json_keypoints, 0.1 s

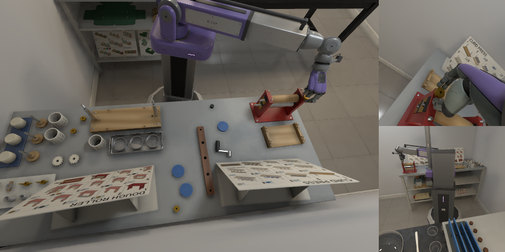R 314 704 1037, -1 -1 -100, 98 21 -1, 28, tips 15 24 121, 23 65 122, 7 68 122, -8 29 65, -17 31 57. Base. Camera 903 176 1705, -44 -1 -90, -16 98 7
{"arm": {"points": [314.6, 705.4, 1156.6, 290.3, 699.3, 1036.9, 337.1, 709.3, 1036.4], "thumb": [15.1, 23.7, 121.3], "index": [23.4, 65.3, 122.3], "middle": [6.5, 68.0, 122.5], "ring": [-7.8, 29.2, 65.0], "little": [-17.0, 30.9, 56.8]}, "base": [0.0, 0.0, 0.000]}

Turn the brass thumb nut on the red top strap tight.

{"arm": {"points": [312.9, 705.2, 1156.7, 294.6, 689.4, 1036.7, 331.3, 720.9, 1036.7], "thumb": [15.3, 24.7, 121.5], "index": [23.4, 68.2, 122.3], "middle": [6.5, 68.4, 122.5], "ring": [-8.7, 30.2, 70.2], "little": [-17.1, 31.4, 64.0]}}
